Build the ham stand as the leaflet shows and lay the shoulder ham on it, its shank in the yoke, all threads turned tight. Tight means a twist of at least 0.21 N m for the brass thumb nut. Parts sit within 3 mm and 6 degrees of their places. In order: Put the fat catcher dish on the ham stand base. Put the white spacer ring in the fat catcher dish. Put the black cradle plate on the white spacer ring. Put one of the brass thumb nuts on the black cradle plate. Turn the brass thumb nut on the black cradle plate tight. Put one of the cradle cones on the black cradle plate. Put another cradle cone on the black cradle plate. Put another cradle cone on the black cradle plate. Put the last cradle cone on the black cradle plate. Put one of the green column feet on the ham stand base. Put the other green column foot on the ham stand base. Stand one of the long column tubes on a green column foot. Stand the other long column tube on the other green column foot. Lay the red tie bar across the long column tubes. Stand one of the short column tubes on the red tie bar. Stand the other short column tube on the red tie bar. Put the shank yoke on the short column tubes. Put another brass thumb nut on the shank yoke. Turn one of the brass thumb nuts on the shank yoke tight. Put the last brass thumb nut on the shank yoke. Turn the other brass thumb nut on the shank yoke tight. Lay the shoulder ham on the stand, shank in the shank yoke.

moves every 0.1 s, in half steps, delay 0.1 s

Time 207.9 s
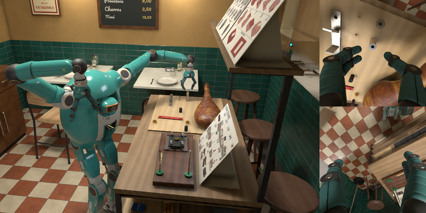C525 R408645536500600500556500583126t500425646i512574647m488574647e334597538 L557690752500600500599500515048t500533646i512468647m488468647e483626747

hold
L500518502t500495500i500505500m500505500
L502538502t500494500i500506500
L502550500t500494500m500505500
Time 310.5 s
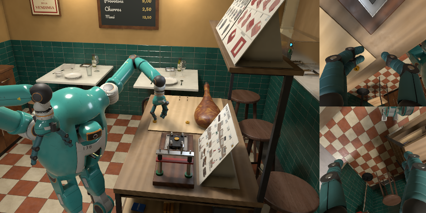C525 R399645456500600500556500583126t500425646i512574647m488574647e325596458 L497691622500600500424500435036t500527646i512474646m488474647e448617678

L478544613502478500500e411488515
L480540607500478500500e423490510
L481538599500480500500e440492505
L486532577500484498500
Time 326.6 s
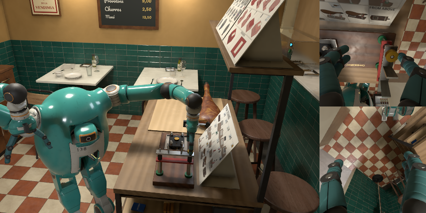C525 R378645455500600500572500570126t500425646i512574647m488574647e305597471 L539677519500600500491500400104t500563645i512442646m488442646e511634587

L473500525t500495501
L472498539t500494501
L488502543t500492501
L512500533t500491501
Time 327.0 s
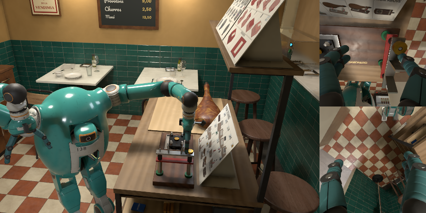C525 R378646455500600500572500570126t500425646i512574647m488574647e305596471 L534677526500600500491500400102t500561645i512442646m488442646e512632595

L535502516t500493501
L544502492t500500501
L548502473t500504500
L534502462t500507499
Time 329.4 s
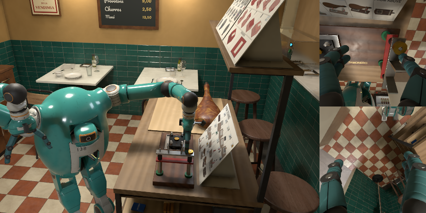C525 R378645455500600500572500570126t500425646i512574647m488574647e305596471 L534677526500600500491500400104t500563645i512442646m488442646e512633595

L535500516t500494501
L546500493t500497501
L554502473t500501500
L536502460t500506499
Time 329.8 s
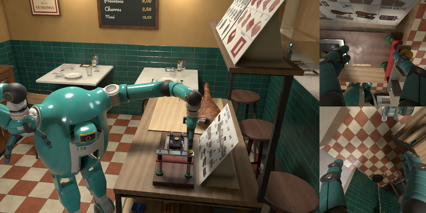C525 R378645455500600500571500570126t500425646i512574647m488574647e305596471 L542677526499600500491500400091t500550647i512442646m488442646e512633592

L514502457t500510499
L488498465t500510499
L467498484
L456500506t500501499
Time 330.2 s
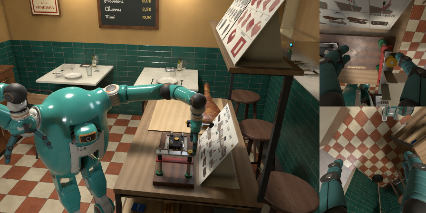C525 R378646455500600500572500570126t500425646i512574647m488574647e305596471 L541677519500600500491500400102t500561646i512442646m488442646e511634586

L455500524t500499500
L461500512t500496500
L477500479t500494501
L506500458t500495501
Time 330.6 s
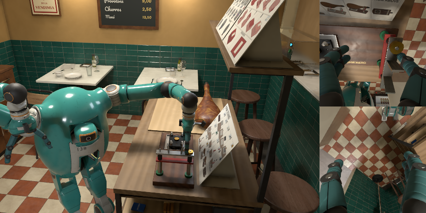C525 R378645455500600500571500570126t500425646i512574647m488574647e305596471 L533677520500600500491500400101t500560645i512442646m488442646e512634589

L544500464t500498500
L555500491
L539500522t500501500
L510498533
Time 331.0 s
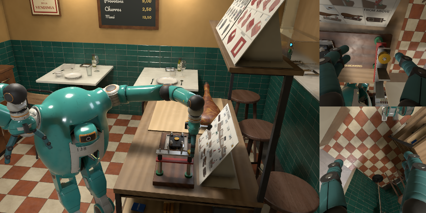C525 R378646455500600500572500570126t500425646i512574647m488574647e305596471 L542677517499600500491500400099t500558645i512442646m488442646e511634583

L483500525
L463502518
L455502522t500496501
L462500508t500493501
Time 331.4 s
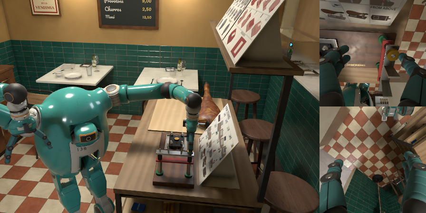C525 R378646454500600501572500570126t500425646i512574647m488574647e305596471 L536677521500600499491499400106t500566644i512442646m488442646e512634590

L477500477t500491502e497494478
L506500456
L542502462t500499500
L555500491t500501500
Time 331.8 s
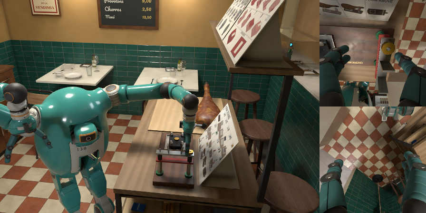C525 R378646455500600500571500570126t500425646i512574647m488574647e305597471 L537678515500600500491500400098t500557646i512442646m488442646e511633583

L539500522
L510500535t500501500
L481500525
L473500513
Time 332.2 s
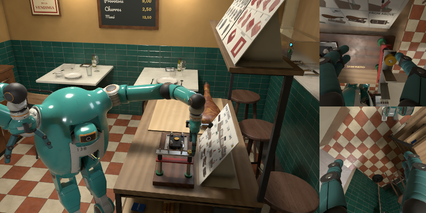C525 R378645455500600500571500570126t500425646i512574647m488574647e305597471 L541677520500600499492499400103t500562645i512442646m488442646e511633587

L480500505
L490500505t500494501
Lt500493501
Lt500491501
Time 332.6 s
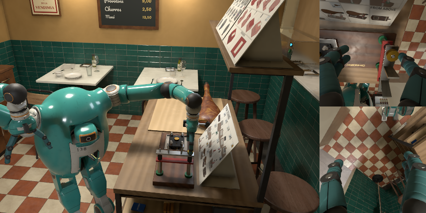C525 R378646455500600500572500570126t500425646i512574647m488574647e305597471 L539677520500600499492499400106t500565644i512442646m488442646e512633588

Lt500490501
L496500492t500494501i500509500m500509500
L496500468t500496501i500513500m500513500
L495500450i500513500m500513500
L497502442i500513500m500512500
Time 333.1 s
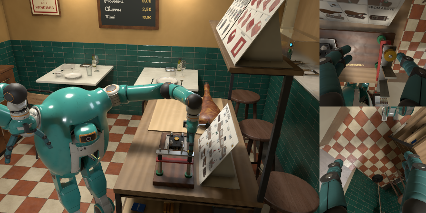C525 R378645455500600500571500570126t500425646i512574647m488574647e305597471 L538677516500600500491500400092t500560645i512451646m488451646e510633581

L499502454500488500500i500512500m500512500
L501502478500466498500i500512500m500512500
L502500496500452498500i500512500m500512500
L500500502500448500500i500512500m500512500
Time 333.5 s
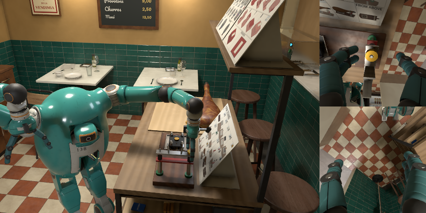C525 R378646455500600500571500570126t500425646i512574647m488574647e305597471 L538678508500600500507500400079t500561645i512465646m488465646e509633575

L500500502500458500500i500512500m500512500
L500500500500480500500i500512500m500512500
Li500512500m500512500
Lt500497500i500508500
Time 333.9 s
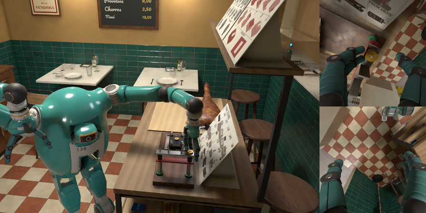C525 R378645455500600500571500570126t500425646i512574647m488574647e305597471 L538678509500600500531500405065t500561645i512479647m488479647e509633575

Lt500482500i500503498m500504498
Lt500469499i500510495m500512495
Lt500461494i500518491m500520490
Lt500469493i500518491m500521490
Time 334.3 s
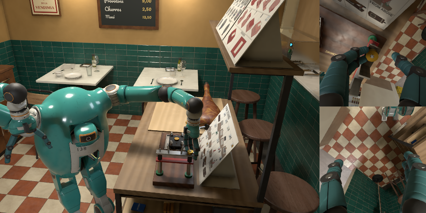C525 R378645455500600500571500570126t500425646i512574647m488574647e305597471 L538678509500600500531500405037t500538645i512486645m488483646e509634575

Lt500473491i500524491m500528489
Li500525491m500529489
Lm500529489
Lt500482493m500529487
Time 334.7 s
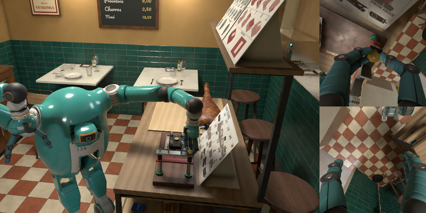C525 R378645455500600500571500570126t500425646i512574647m488574647e305597471 L538678510500600501531501405016t500523642i512492645m488487646e509633576

L503498490498512500500
L503498488498544500500
L503500488496570500500t500480492
L501500486496582500500
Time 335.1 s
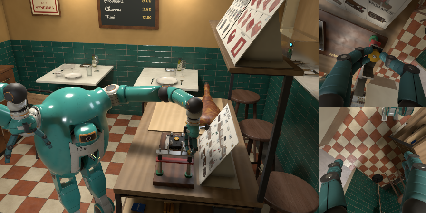C525 R378645455500600500571500570126t500425646i512574647m488574647e305597471 L538678510499600501511501401016t500523643i512493645m488489647e509634575

L499498486496584498500
L497498486496584498500
L497498488498572500500
L495498488498542502500
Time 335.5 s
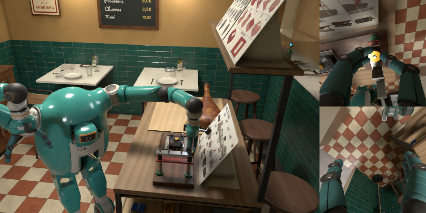C525 R378645455500600500571500570126t500425646i512574647m488574647e306597471 L539678510500600501454501411015t500523643i512493645m488489647e509634575

hold
hold
L495498488498518500500
L493498488498532500500
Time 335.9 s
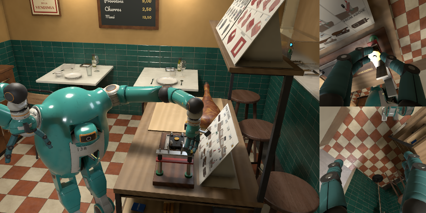C525 R378645455500600500571500570126t500425646i512574647m488574647e305597471 L539678510500600501444501417015t500524643i512493645m488489647e509634575

L493498490498524500500
Lt500480492i500523487
hold
hold
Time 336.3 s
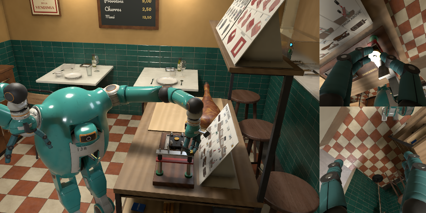C525 R378645455500600500571500570126t500425646i512574647m488574647e305597471 L539678510500600501435501424015t500524643i512493645m488490647e509634575

L493500490496520502500
L493500490496534502500
L493498490498526500500
hold
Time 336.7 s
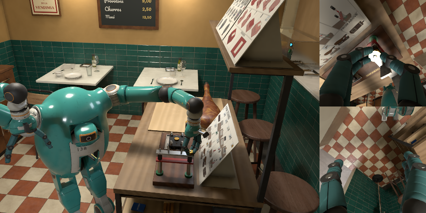C525 R378645455500600500571500570126t500425646i512574647m488574647e305597471 L539678510500600501425501434015t500524643i512493645m488490646e509634575

hold
Lt500485495i500518491m500520491
Lt500495498i500506497m500507497
Lt500501500i500499500m500499500
L493500490t500502500i500498500m500498500
Lt500504500i500499499m500498499
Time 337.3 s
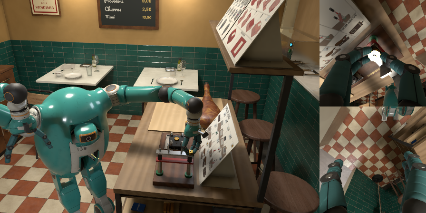C525 R378645455500600500572500570126t500425646i512574647m488574647e305597471 L538678509501600500424501435020t500525643i512488646m488486647e509634575

Lt500505500i500499499m500498499
Lt500501500
Lt500498500
L498500494500496500500t500495500m500501499
